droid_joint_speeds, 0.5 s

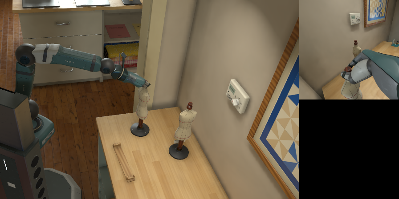R joints 66 1 102 18 64, 338 -532 337, 71 -28 -64, -37 -93 -1, 2, tips 23 35 123, 16 60 125, 7 44 63. Torso joints 482. Base. Camera -916 -901 1330, 74 20 -64, 34 -94 10

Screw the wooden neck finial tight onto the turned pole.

[0.00, 0.00, 0.00, 0.00, 0.00, 0.85, 0.001, -0.051, 0.013, -0.008, 0.057, 0.017, 0.000, -0.002, 0.012, 0.000, 0.000, 0.000, -0.002]
